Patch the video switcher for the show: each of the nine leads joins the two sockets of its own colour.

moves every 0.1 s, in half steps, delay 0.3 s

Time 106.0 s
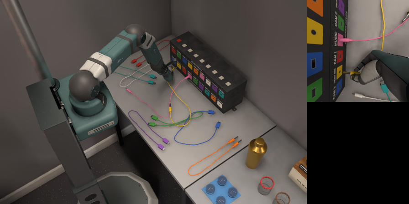C552 R504862593523541588514588455003t517533625i516558626m507544566e463737528

R508500503514508498500
R507498505508506499500
R508500503
R506500503
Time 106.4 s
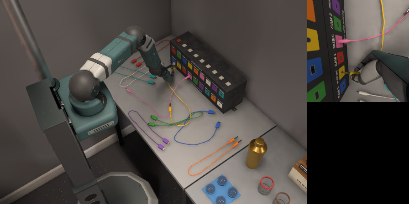C552 R505862594531528591513593466003t516533625i516558626m507544567e463740528

R506500503
hold
Rt501507499i501492498
Rt502508498i502490497m500500499
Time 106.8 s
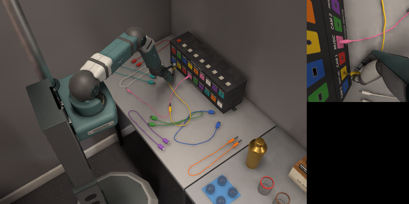C552 R506862595532527591513594467003t514534624i516559626m507544567e463740528

Rt502509498i502489497m500500498
R502498502t502511497i502488496m500500497
R496498499t502512497i502487496
R491498495m500501498
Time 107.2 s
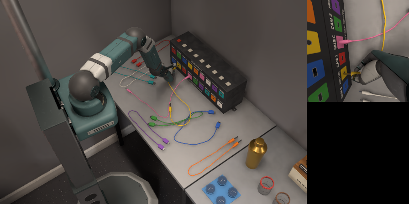C552 R506862595533527591513594467002t514534624i516558626m507544566e463741528

R487500490500498500500t502510497i502489496
R487500490t502508498i501491497
Rt502507499i501492498m500500501
Rm500499502
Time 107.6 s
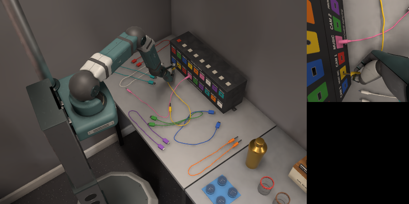C552 R505862594532527591513594467002t514534625i516558626m507545564e463739528

R500500500t501507498m500499503
Rt501508498
R500502500
R499506504501508508500
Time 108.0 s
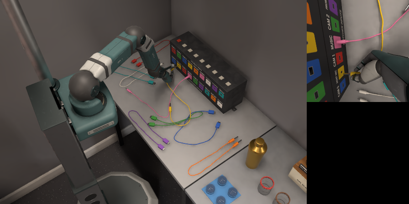C552 R504862593532527591513594467003t514533625i516558627m507544565e462739528

R501510508500514514500
R505508509501512510500
R507506507499506506500
R507502505
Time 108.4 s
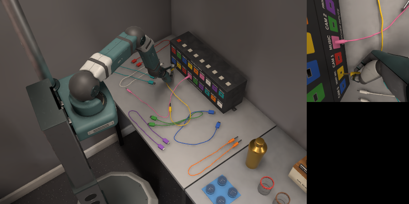C552 R504863594535529589507594467002t514533625i516558627m507544566e462740528

R507500505
R505498505
R506498503500502500500
Rt502509498i501490497
